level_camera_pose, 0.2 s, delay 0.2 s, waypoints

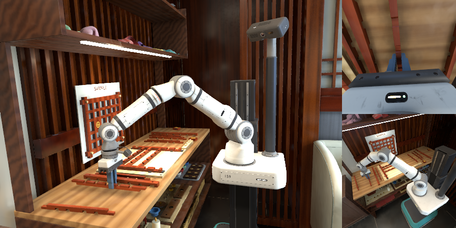R -264 435 970, 0 100 0, -32 0 -95, 13. Base. Camera 455, -1 15 99, 100 5 0
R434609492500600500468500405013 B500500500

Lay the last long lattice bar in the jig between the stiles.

R439594500500600500453500412000
